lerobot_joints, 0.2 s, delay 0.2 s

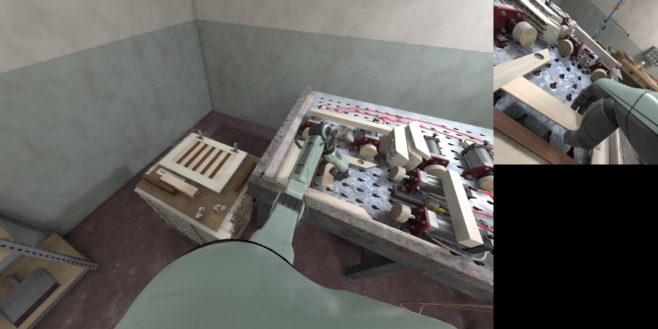R joints 44 44 70 -39 -108 73, 470 -545 863, 0 1 -100, -66 -75 -1, 44, tips 20 25 149, 31 88 150, 8 88 150, -14 52 67. Torso joints 544. Base. Head -15 50. Camera 104 -21 1520, 62 -17 -77, -26 -97 0
{"j1.pos": 44.0, "j2.pos": 43.6, "j3.pos": 70.1, "j4.pos": -38.7, "j5.pos": -107.7, "j6.pos": 72.9, "grip.pos": 38, "thumb_x.pos": 19.7, "thumb_y.pos": 24.5, "thumb_z.pos": 148.8, "index_x.pos": 30.7, "index_y.pos": 87.9, "index_z.pos": 150.1, "middle_x.pos": 7.9, "middle_y.pos": 87.9, "middle_z.pos": 149.6, "ring_x.pos": -14.2, "ring_y.pos": 52.0, "ring_z.pos": 67.0, "t1.pos": 544.0, "forward.pos": 0.0, "left.pos": 0.0, "turn_left.pos": 0.0, "pan.pos": -15.0, "tilt.pos": 50.1}

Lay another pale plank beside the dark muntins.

{"j1.pos": 44.3, "j2.pos": 43.5, "j3.pos": 69.0, "j4.pos": -38.9, "j5.pos": -106.7, "j6.pos": 74.5, "grip.pos": 26, "thumb_x.pos": 20.6, "thumb_y.pos": 37.3, "thumb_z.pos": 146.8, "index_x.pos": 30.3, "index_y.pos": 80.9, "index_z.pos": 149.0, "middle_x.pos": 7.4, "middle_y.pos": 82.3, "middle_z.pos": 147.8, "ring_x.pos": -13.8, "ring_y.pos": 51.3, "ring_z.pos": 67.2, "t1.pos": 544.0, "forward.pos": 0.0, "left.pos": 0.0, "turn_left.pos": 0.0, "pan.pos": -15.0, "tilt.pos": 50.1}
